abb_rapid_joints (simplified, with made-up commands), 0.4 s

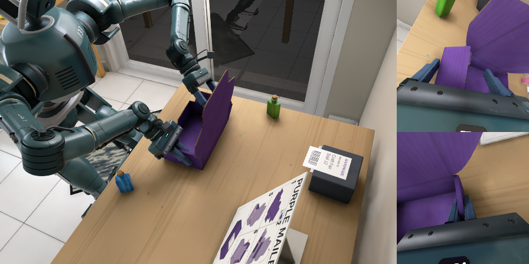R joints 101 29 -119 114 -140 70 -75, 524 -100 32, 71 -2 -70, -3 -100 1, 9. L joints 88 51 -100 120 -143 50 -80, 525 121 70, 70 -33 -63, -3 -90 43, 104. Torso joints 248. Base. Camera 854 -636 852, -31 59 -74, 92 38 -9
T_ROB_R: MoveAbsJ [100.7,28.6,-118.8,114.5,-140.3,69.7,-74.8], v10, fine, tool0;
T_ROB_R: g_MoveTo 9.3;
T_ROB_L: MoveAbsJ [88.3,51.3,-100.4,120.4,-142.6,49.8,-80.5], v10, fine, tool0;
T_ROB_L: g_MoveTo 103.9;
Set_torso [247.7];
Set_base [0.0,0.0,0.0];

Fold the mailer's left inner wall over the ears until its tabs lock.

T_ROB_R: MoveAbsJ [99.7,28.3,-119.4,113.8,-141.1,69.2,-74.4], v20, fine, tool0;
T_ROB_R: g_MoveTo 7.7;
T_ROB_L: MoveAbsJ [88.7,47.7,-98.6,120.0,-141.8,52.9,-78.1], v80, fine, tool0;
T_ROB_L: g_MoveTo 98.9;
